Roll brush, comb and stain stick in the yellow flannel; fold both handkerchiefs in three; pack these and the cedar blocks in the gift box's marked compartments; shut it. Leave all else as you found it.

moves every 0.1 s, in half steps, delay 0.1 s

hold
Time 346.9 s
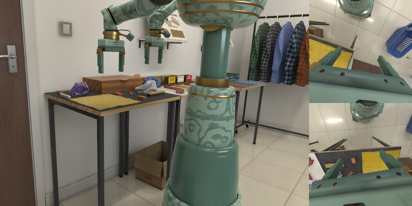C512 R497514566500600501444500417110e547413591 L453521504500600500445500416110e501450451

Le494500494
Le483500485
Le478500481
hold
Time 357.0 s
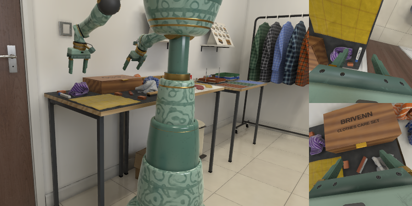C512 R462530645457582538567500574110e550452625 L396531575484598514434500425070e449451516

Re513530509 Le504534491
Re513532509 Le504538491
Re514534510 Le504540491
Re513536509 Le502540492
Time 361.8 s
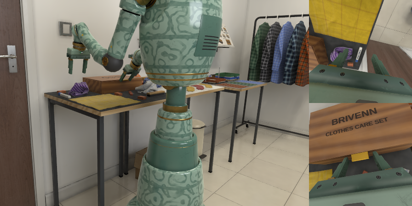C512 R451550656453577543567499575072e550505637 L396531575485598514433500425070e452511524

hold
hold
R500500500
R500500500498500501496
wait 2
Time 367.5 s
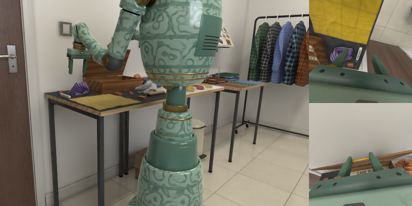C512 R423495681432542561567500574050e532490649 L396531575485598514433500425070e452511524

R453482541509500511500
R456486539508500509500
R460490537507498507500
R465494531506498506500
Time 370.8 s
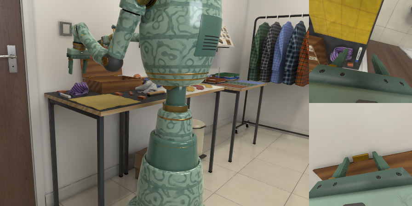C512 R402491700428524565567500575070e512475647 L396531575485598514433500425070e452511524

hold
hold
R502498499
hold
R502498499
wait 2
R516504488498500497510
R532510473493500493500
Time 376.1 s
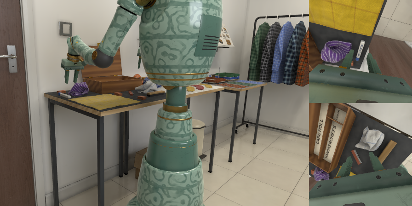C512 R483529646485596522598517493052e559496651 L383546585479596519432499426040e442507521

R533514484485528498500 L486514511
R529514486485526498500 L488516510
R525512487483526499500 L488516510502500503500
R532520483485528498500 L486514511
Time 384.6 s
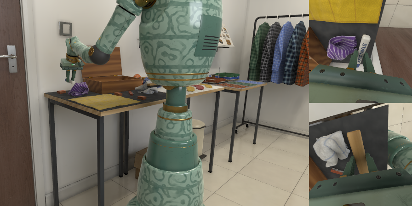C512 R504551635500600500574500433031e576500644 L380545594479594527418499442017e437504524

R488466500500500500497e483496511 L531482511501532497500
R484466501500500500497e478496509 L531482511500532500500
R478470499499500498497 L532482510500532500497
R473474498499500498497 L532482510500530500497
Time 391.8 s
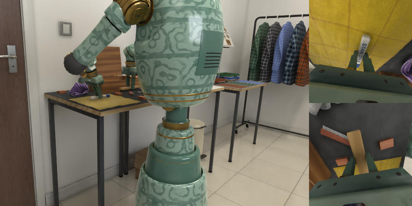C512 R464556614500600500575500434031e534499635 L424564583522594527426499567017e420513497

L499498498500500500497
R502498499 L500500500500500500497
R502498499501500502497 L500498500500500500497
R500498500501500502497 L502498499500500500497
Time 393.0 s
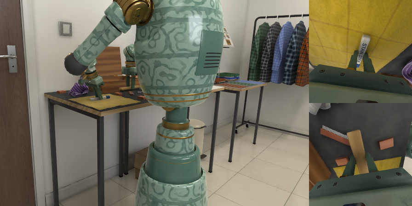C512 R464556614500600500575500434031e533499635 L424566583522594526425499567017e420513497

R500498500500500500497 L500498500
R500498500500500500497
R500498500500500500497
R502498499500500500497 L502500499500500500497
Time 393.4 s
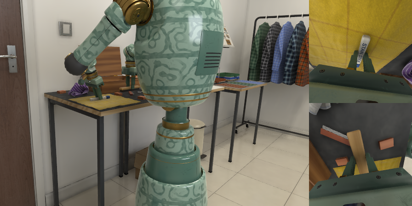C512 R464556614500600500575500434031e533499635 L424566583522594526425499567017e420513497

R502498499500500500497 L502500499500500500497
R502500499500500500497 L502498499500500500497
R500500500500500500497 L500500500500500500513
R500498500500500500497 L500500500
R500498500500500500497
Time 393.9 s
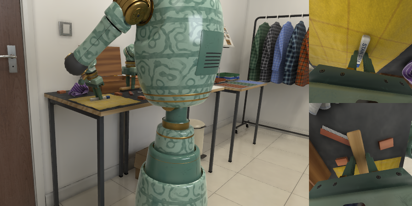C512 R464556614500600500575500434031e533499635 L424566583522594526425499567019e420513497

R502500499500500500497
R501500497500500500497
R500498500500500500497
R500498500500500500497
hold
R502498499500500500497
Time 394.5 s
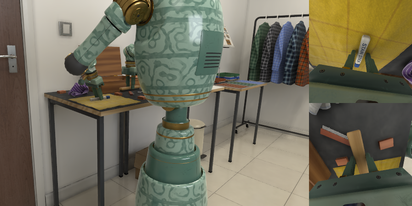C512 R464556614500600500575500434031e533499635 L424567583522594526425499567030e420513497

R501498497500500500497 L501498497500500500510
R493498493501500502497 L498490497
R484496482501500502497 L496480493
R472494470500500500497 L492468491
R464494461500500500497 L485460488
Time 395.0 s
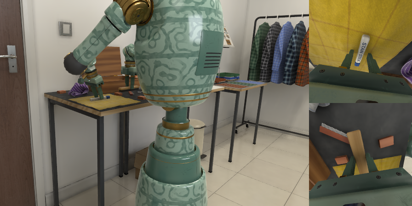C512 R462556612499600500575501434031e532499635 L423564583522594526425499567040e419513496

R459494457500500500497 L475460487498500501500
R459498457500502500497 L465468486496500505500
R459500457500502500497 L458478486491500508500
R459500457501500502497 L453486485486500511500
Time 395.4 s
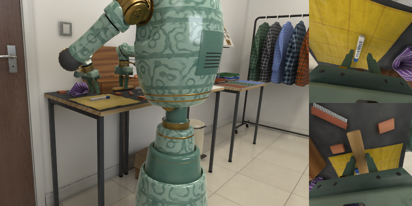C512 R453555603500600500574500433031e521499630 L418556580521595525425499567040e415508494

R459500457 L449488487486500511500
R459500457 L449490487488500510500
R458500456 L449492487488500510500
R458500456 L448492488488500510500
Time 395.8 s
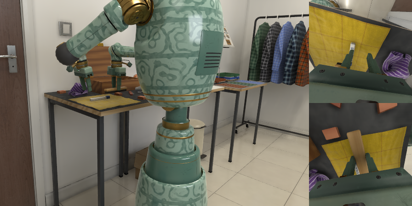C512 R444555594500600500574500433031e511499622 L407554577513598515425499567040e412503497

R459500457 L449492490489500512500
R460502459500500500497 L450492489489500512500
R462504462 L456492490489500509500
R468508468 L461492491491500508500
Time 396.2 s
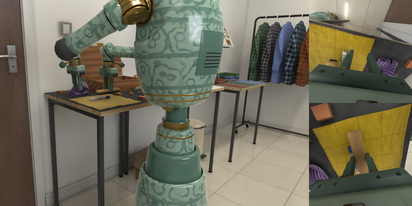C512 R435556584500600500574500433031e502498613 L395552574505600506425500567040e410499500

R480512479 L470494493493500507500
R488516489 L479494497494500506500
R495510496 L491498496
hold
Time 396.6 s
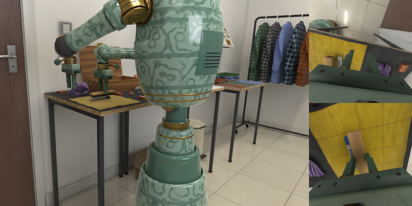C512 R430559580500600501574500433031e497498606 L388551573501600500425500567040e409496503

hold
L500498500
hold
R500502500
R500506500
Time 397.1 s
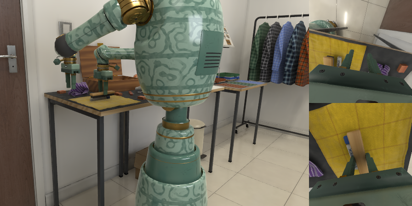C512 R430559579500600500574500433031e497499605 L388551573500600500425500567040e409496503

R500508500
R500510500498500501500
R500510500
R500508500
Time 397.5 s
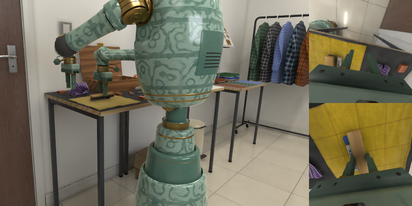C512 R429562579500600500574500433031e497499605 L388551573500600500425500567040e409496503

R502508499
R502508499
R500506500
hold
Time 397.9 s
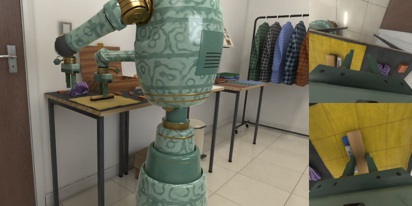C512 R429564579500600500574500433031e498500604 L388551573500600500425500567040e409496503

hold
R502500499500500500510
R500500500500500500509
hold
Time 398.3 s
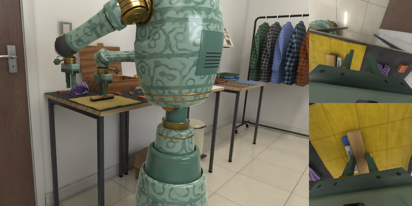C512 R429564579500600500574500433041e497500604 L388551573500600500425500567040e409496503

hold
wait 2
R503480501500500500507
R505460504502498499500
R513448518502496499500
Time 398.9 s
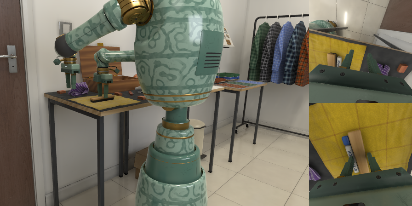C512 R429563579500600500574500433048e497500604 L388551573500600500425500567040e409496503

R523448533500492500500
R528464544500482500500
R532486546500472500500
R537496555500468500500
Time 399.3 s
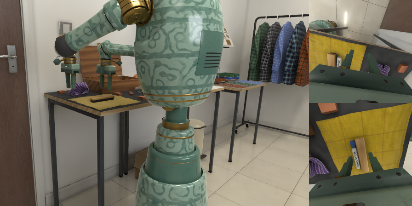C512 R433553586500600500579501439047e501497613 L388551573500600500425500567040e409496503

R540498564502466499500
R544500569501466497500
R545500568499466498500e552508538
R544500569500466500500
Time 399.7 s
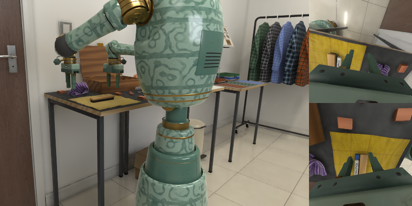C512 R442552600500600500592500461047e510497623 L388551573500600500425500567040e409496503

R544500569500468500500
R543500568500468500500
R543500568502466499500
R543500568502466499500
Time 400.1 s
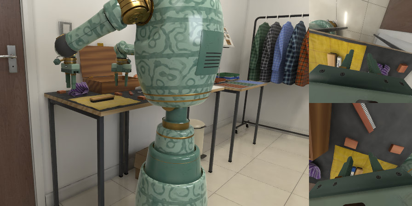C512 R451552615500600500599500486047e522498631 L388551573500600500425500567040e409496503

R542500566500468500500
R535502556500468500500
R528506544500470500500
R523518540500482500500
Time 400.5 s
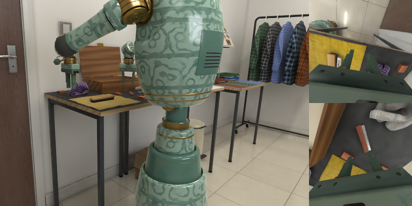C512 R460553629500600500599500511047e532497636 L388551573500600500425500567040e409496503

R521532537
R512534526
R504528514
R500516504
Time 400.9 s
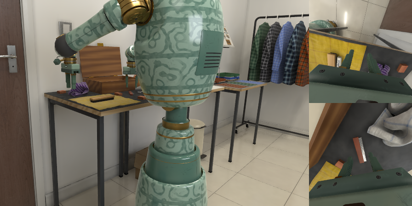C512 R464558637500600500598500519047e537499636 L388551573500600500425500567040e409496503

hold
R502498499
hold
R502500499
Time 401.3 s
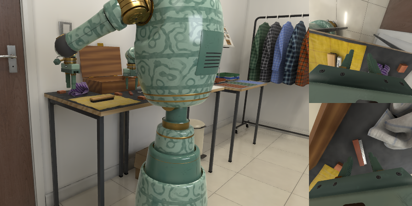C512 R464561638500600500598500519047e537500636 L388551573500600500425500567040e409496503

R500510500
R500520500
R499524498501498502500
R499522498
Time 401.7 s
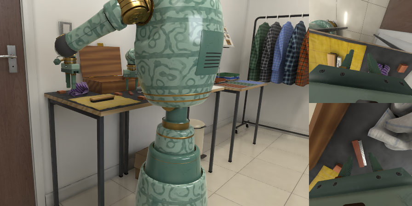C512 R464563638500600500598500519047e536501635 L388551573500600500425500567040e409496503

R502512499
hold
hold
hold
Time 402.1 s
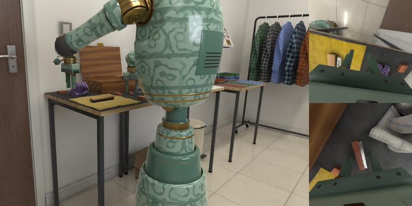C512 R464566638499600500598501520047e537503634 L388551573500600500425500567040e409496503

R500502500
R500504500
R501506497
R502506499
R500506500
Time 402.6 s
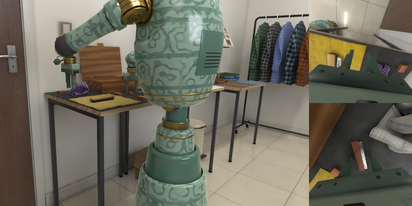C512 R464567638499600500598501520047e536503634 L388551573500600500425500567040e409496503

R500506500
R500506500
R500506500
hold
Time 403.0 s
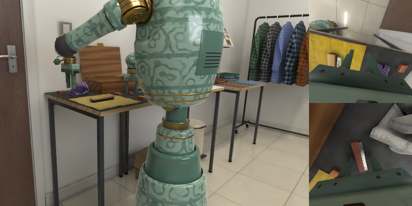C512 R464569638499600500598501520047e536503633 L388551573500600500425500567040e409496503

R502498499
hold
hold
hold
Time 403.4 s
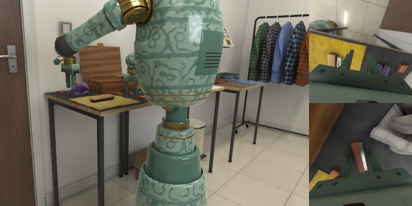C512 R464569638499600500598500520047e536503633 L388551573500600500425500567040e409496503

R500500500
R500500500
R500500500500500500497
hold
R501498497500500500497
hold
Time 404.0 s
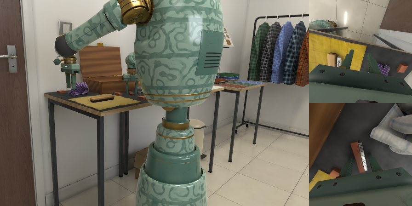C512 R464569638500600500598500520044e536503633 L388551573500600500425500567040e409496503

R500500500500500500497
hold
R500498500500500500497
hold
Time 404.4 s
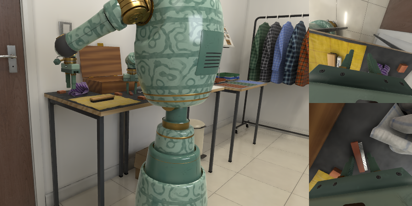C512 R464569638500600500598500520038e536504633 L388551573500600500425500567040e409496503

R500500500500500500497
R502500499
R502498499500500500497
hold
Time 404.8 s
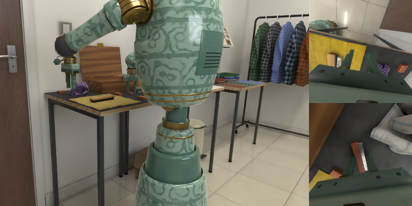C512 R464569638500600500598500520032e536503633 L388551573500600500425500567040e409496503

R500498500500500500497
hold
R500500500500500500497
hold
hold
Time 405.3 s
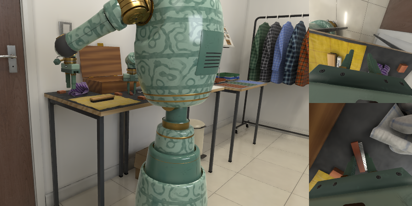C512 R464569638500600500598500520027e536503633 L388551573500600500425500567040e409496503

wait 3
R502482499
R501462497
R495444489
R489436479500502500500
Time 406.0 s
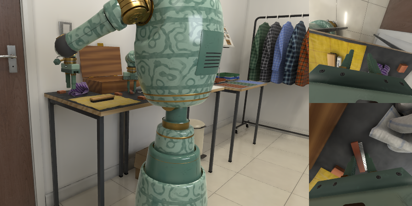C512 R464565638500600500598500520027e536502634 L388551573500600500425500567040e409496503

R484452470500514500500
R478476462499524498500
R472490452499528498500
R468496442500530500500
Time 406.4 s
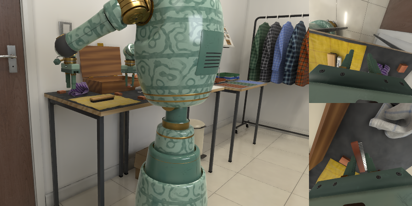C512 R460555631500600500599500510027e533498636 L388551573500600500425500567040e409496503

R465496437500530500500
R464494435500530500500
R464496435500532500500
R463496438500532500500
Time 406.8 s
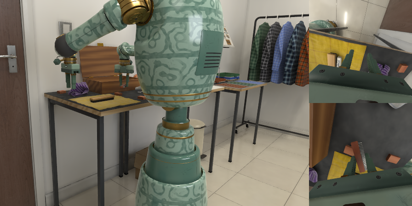C512 R453554618500600501599500487027e524498632 L388551573500600500425500567040e409496503

R462496436500530500500
R464496435500530500500
R464496435498532501500
R465496437498532501500
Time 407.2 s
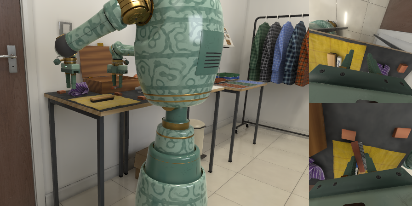C512 R444553604500600501593500464027e514498625 L388551573500600500425500567040e409496503

R464496440500530500500
R464496440500530500500
R470500445500528500500
R475504457500524500500
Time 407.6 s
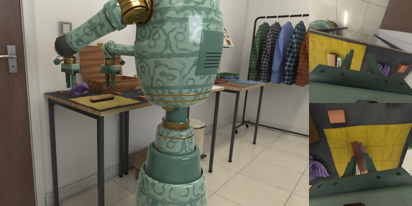C512 R436553590501600500582500442027e504497616 L388551573500600500425500567040e409496503

R477516463498514501500
R479528466
R484530475501500502500
R490526485
